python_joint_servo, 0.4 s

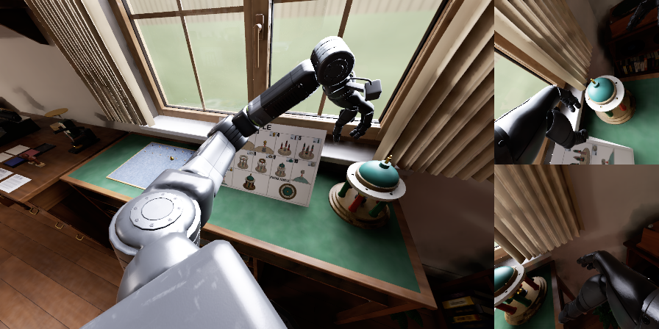R joints 70 50 -62 78 -78 41 -146, 628 -197 198, 1 80 -60, 100 -4 -4, 96, tips 15 -12 123, 21 106 124, 4 106 125, -13 107 122, -28 104 102. L joints 77 45 -41 101 67 -94 21, 532 231 306, 2 1 -100, -94 35 -2, 44, tips 15 -17 124, 24 -76 125, 6 -76 125, -10 -41 66, -22 -39 59. Torso joints 268. Base. Head 54 41. Camera 73 68 583, 41 61 -68, 80 -59 -5
right.servo_j([1.219, 0.874, -1.091, 1.369, -1.355, 0.718, -2.547])
right.gripper.move(0.096)
right.move_thumb(0.015, -0.012, 0.123)
right.move_index(0.021, 0.106, 0.124)
right.move_middle(0.004, 0.106, 0.125)
right.move_ring(-0.013, 0.107, 0.122)
right.move_little(-0.028, 0.104, 0.102)
left.servo_j([1.345, 0.790, -0.708, 1.768, 1.162, -1.642, 0.368])
left.gripper.move(0.044)
left.move_thumb(0.015, -0.017, 0.124)
left.move_index(0.024, -0.076, 0.125)
left.move_middle(0.006, -0.076, 0.125)
left.move_ring(-0.010, -0.041, 0.066)
left.move_little(-0.022, -0.039, 0.059)
torso.move(0.268)
base.move(0.000, 0.000, 0.000)
head.move(0.938, 0.714)

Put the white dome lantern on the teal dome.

right.servo_j([1.219, 0.873, -1.091, 1.368, -1.355, 0.718, -2.547])
left.servo_j([1.160, 1.113, -0.551, 1.979, 1.307, -1.604, 0.403])
left.move_little(-0.021, -0.040, 0.059)
